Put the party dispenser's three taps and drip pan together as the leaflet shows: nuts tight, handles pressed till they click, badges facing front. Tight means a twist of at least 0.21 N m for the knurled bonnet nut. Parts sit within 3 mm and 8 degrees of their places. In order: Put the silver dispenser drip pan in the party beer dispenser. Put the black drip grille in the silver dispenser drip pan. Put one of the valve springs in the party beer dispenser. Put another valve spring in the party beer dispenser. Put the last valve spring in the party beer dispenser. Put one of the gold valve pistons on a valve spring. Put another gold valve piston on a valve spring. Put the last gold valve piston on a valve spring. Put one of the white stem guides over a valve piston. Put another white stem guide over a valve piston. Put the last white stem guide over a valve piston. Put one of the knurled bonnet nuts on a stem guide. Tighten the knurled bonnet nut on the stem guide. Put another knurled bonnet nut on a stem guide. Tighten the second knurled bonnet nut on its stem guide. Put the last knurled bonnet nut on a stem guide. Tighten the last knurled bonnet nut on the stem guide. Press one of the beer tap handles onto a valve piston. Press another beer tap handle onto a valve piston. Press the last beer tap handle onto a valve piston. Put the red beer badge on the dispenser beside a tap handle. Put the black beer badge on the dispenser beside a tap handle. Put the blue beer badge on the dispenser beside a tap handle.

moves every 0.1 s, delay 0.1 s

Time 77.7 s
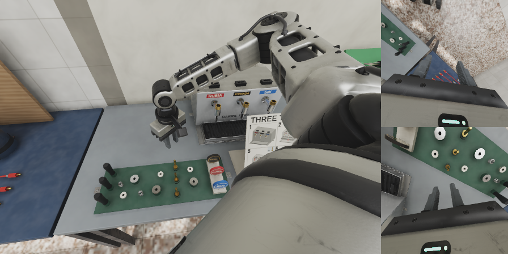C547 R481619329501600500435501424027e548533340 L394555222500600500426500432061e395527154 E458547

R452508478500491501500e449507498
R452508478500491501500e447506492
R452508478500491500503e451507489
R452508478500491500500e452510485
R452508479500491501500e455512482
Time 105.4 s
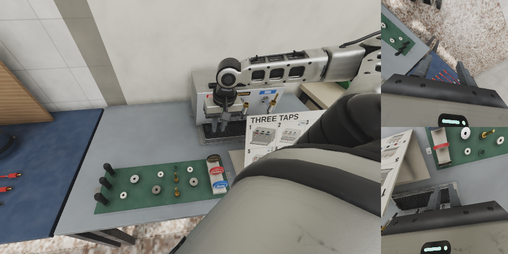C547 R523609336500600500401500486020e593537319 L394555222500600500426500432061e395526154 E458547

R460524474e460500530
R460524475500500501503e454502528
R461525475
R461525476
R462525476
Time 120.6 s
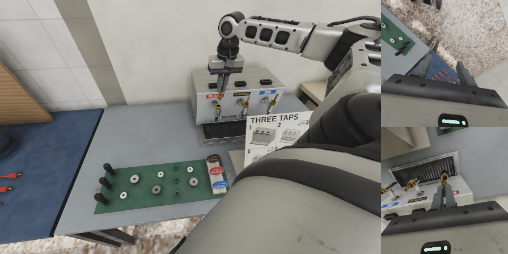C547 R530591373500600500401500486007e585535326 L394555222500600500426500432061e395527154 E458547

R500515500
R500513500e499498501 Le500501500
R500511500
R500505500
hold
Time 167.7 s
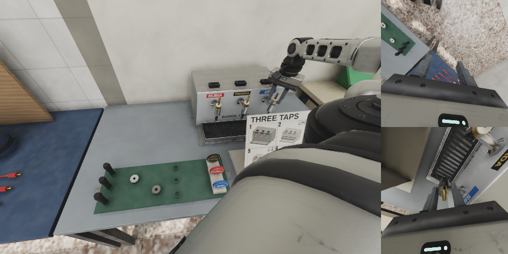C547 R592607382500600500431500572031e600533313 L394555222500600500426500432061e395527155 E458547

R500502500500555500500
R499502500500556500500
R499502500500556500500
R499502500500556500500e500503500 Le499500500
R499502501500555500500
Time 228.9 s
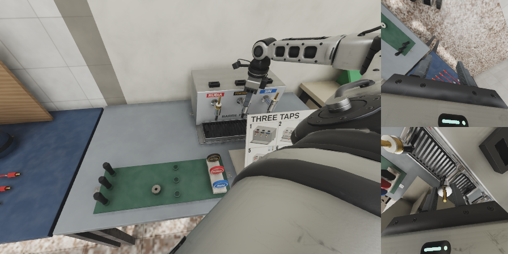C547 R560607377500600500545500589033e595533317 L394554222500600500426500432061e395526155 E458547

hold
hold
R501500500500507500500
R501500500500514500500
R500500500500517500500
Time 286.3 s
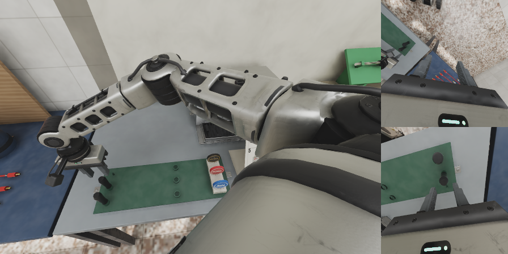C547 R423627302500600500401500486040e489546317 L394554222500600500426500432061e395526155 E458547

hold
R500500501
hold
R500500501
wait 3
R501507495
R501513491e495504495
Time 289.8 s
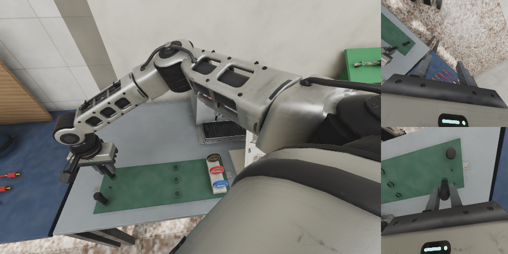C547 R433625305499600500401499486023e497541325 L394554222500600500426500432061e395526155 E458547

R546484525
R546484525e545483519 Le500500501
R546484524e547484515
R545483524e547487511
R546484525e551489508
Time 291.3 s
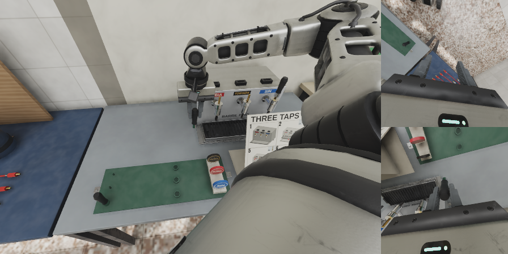C547 R506597346499600500401499486023e576529331 L394554222500600500426500432061e395526154 E458547

R544483525
R544484524
R545483525
R545483525
R545484525
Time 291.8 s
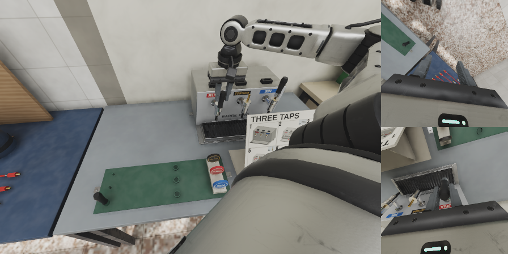C547 R531588360499600500401499486023e592534321 L394554222500600500426500432061e395526154 E458547

R544484524
R543484524
R541484522
R533488518
R523492513
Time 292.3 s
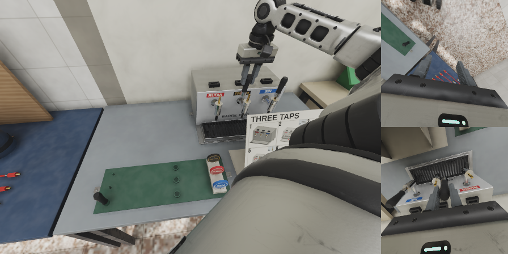C547 R554580373499600500401499486023e597537316 L394554222500600500426500432061e395526154 E458547

R512496507
hold
hold
hold
R499507500
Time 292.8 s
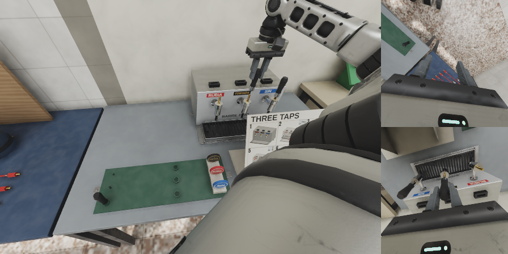C547 R561577377500600500401500486023e597537316 L394554222500600500426500432061e395526154 E458547

R500515501
R500516501
R500513500
R500507499
R500502500
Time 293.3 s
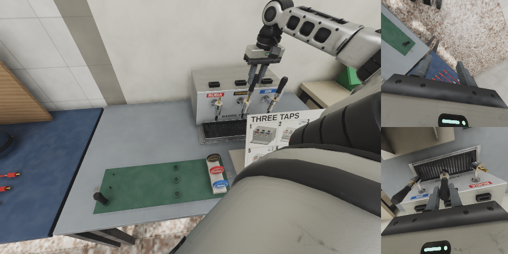C547 R561584377500600500401500486023e597537315 L394554222500600500426500432061e395526154 E458547

hold
hold
R500507500
R500514500
R500516500
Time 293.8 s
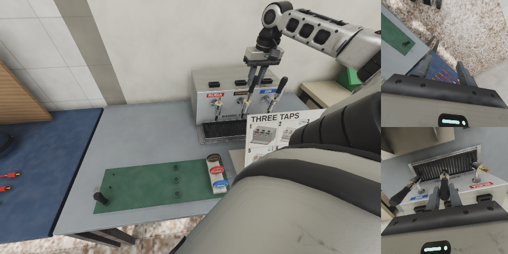C547 R561585377500600500401500486023e597537315 L394554222500600500426500432061e395526155 E458547

R500513500
R500512499
R501511500
R502507500
R502503500
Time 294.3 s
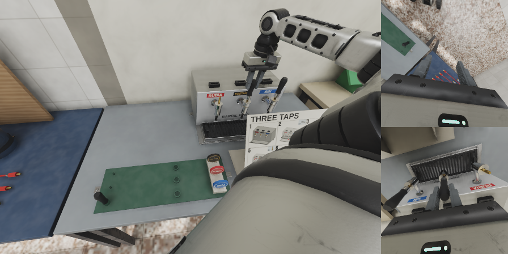C547 R560588378499600501401500486023e598537316 L394554222500600501426500432061e395526155 E458547

R502499499
R502495499
R501494500
hold
hold
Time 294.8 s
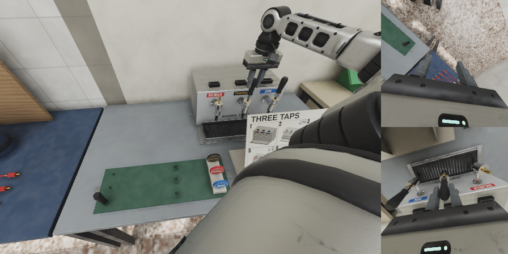C547 R561587377500600500401499486023e597537315 L394554222500600500426500432061e395526154 E458547

hold
R500499500
R500500500
R500501500
R500501500500500499517
hold
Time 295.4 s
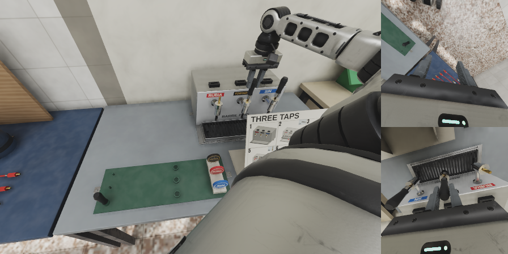C547 R561587377500600500401500486024e597537315 L394554222500600500426500432061e395526155 E458547

R500501499500500500500
hold
R501500498
R501500489
R500500478
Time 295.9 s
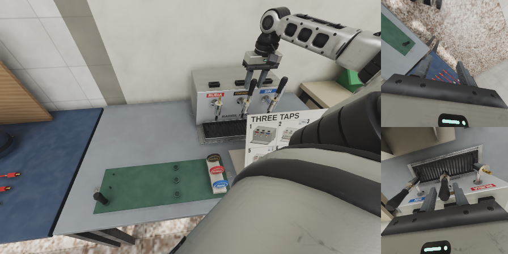C547 R561587376500600500401500486040e598537315 L394554222500600500426500432061e395526154 E458547

R492503467
R481507462e510509485
R468510466e503505495
R459512472e496498506
R455513475e491494513
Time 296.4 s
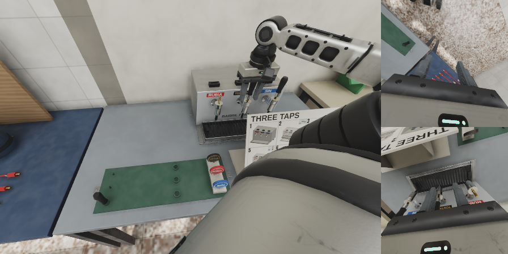C547 R551590359501600501401501486040e603541308 L394554222500600500426500432061e395526155 E458547

R454514476
R454513476
R454513476
R454513476
R455513476
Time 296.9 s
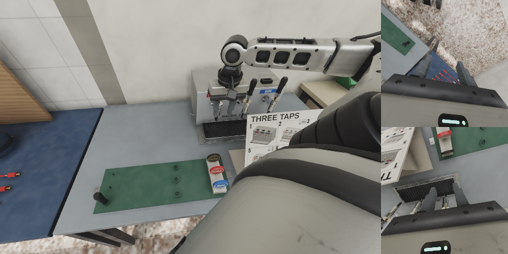C547 R526598345501600500401501486040e594536318 L394554222500600500426500432061e395526155 E458547

R455513476e467489526
R455512476e461489527
R454512477e455491526
R455513476
R455513476
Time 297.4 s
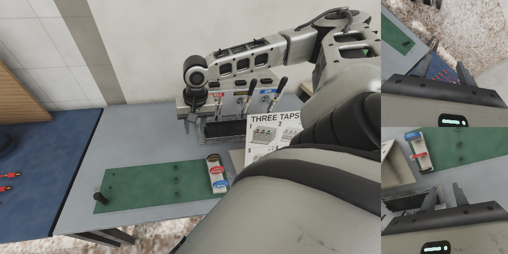C547 R502605332501600500401501486040e573531333 L394554222500600500426500432061e395526155 E458547

R455513476
R454513476
R454512476e444502507
R455512476e444504502
R455513477e447507498
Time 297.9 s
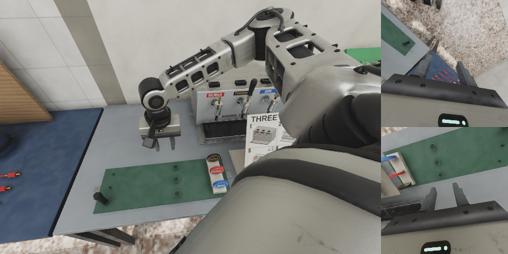C547 R477612318501600500401501486040e544532340 L394554222500600500426500432061e395526155 E458547

R455513476e448511494
R455512476e449511489
R455512476e452512486
R455513476e455513483
R455513477e456514479
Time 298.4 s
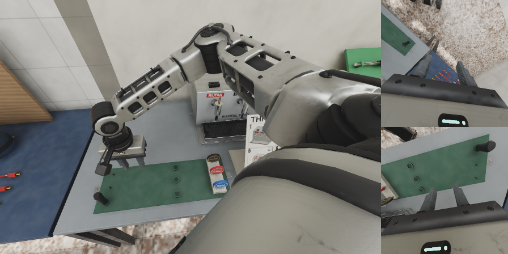C547 R453620304501600500401501486040e515538335 L394554222500600500426500432061e395526155 E458547

R455513477e459515476
R456512477e461513473
R459512479e464513471
R467509483
R477506488
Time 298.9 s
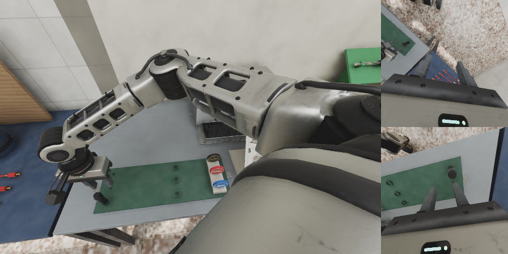C547 R430626291501600500401501486040e492545321 L394554222500600500426500432061e395526155 E458547

R489503495
hold
R500500501
hold
R500501500
R500506496
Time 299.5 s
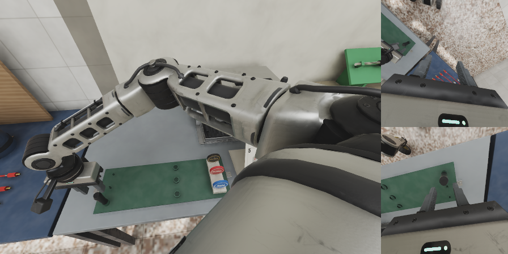C547 R425627289500600500401500486040e487547315 L394554222500600500426500432061e395526154 E458547

R501513493
R501518494
R500521498
R500520499
R500517500
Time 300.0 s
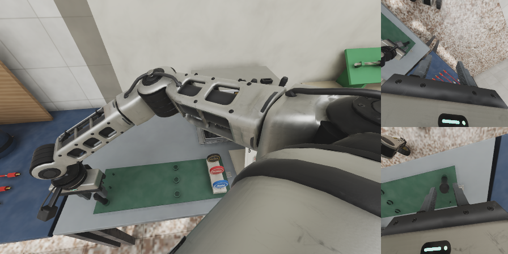C547 R426635287500600500401500486040e487552313 L394554222500600500426500432061e395526155 E458547

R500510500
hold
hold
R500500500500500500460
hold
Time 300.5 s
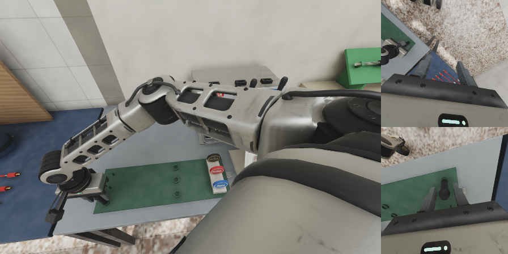C547 R426639287500600500401500486040e486555312 L394554222500600500426500432061e395526155 E458547

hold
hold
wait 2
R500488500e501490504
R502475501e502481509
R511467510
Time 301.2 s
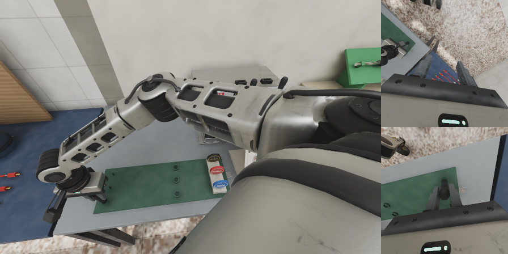C547 R426636287500600500401500486023e487554312 L394554222500600500426500432061e395526154 E458547

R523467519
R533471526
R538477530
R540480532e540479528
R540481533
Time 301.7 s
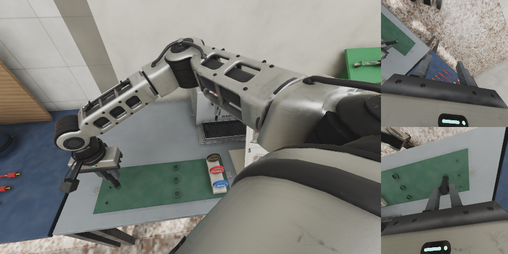C547 R441620299500600500401500486023e500542327 L394554222500600500426500432061e395526154 E458547

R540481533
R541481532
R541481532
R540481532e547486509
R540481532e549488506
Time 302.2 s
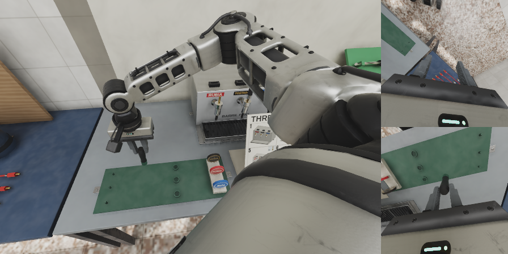C547 R462610317500600500401500486023e525533338 L394554222500600500426500432061e395526155 E458547

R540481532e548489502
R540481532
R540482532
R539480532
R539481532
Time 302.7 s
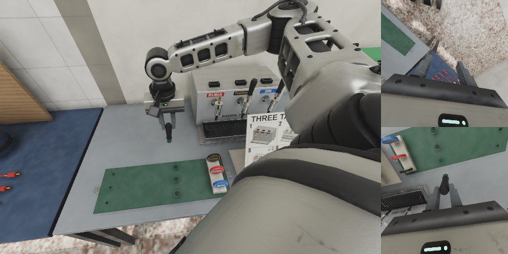C547 R484599335500600500401500486023e552528339 L394554222500600500426500432061e395526155 E458547

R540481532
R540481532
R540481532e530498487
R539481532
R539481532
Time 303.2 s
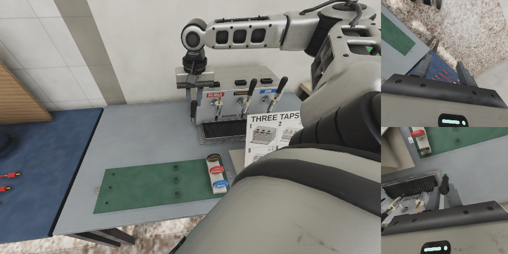C547 R505589353500600500401500486023e573528333 L394554222500600500426500432061e395526155 E458547

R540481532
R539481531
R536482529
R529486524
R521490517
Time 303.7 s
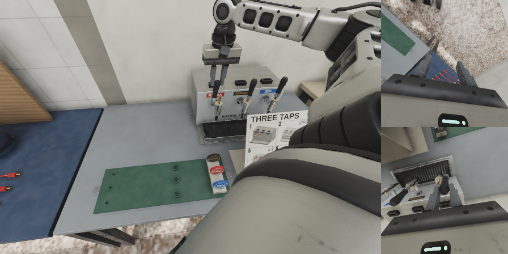C547 R525579370500600500401500486023e583530327 L394554222500600500426500432061e395526154 E458547

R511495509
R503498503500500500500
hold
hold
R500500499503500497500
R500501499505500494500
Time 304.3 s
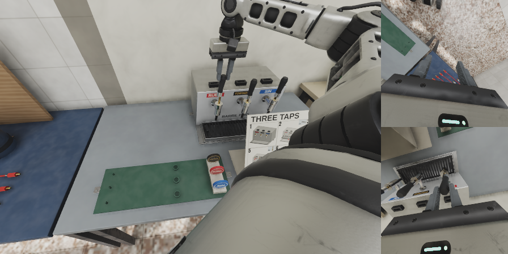C547 R530577373500600500401500486023e584530327 L394554222500600500426500432061e395526154 E458547

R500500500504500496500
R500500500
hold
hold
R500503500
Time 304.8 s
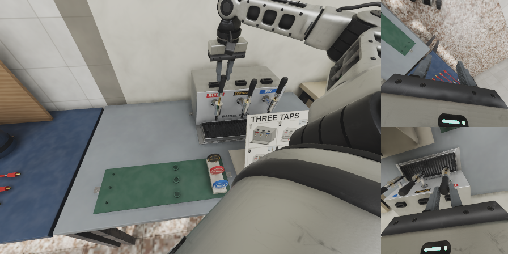C547 R530577373505600505401506486023e584530327 L394554222500600500426500432061e395526154 E458547

R500505500
R501506500
R500506500
hold
R500501500
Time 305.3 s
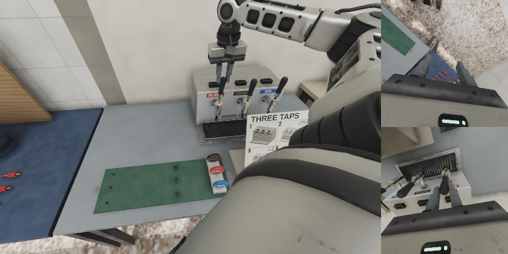C547 R530580373505600505401506486023e584531327 L394554222500600500426500432061e395526154 E458547

hold
hold
R500505500
R500509500500500500510
R500507500500500500509
hold
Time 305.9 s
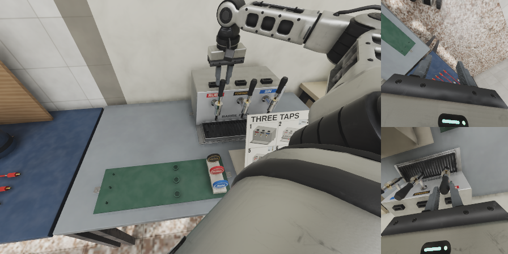C547 R530582373505600505401506486033e584531327 L394554222500600500426500432061e395526154 E458547

hold
R500501500
R500505500499500501500
R500509499497500503500
R500511499496500504500
R500510500497500503500
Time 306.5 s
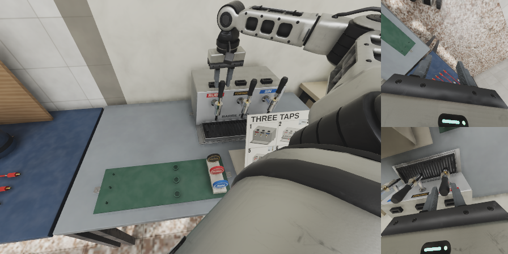C547 R530584373503600503401504486032e584532326 L394554222500600500426500432061e395526154 E458547

R500506500
hold
hold
R500500500500500501468
hold
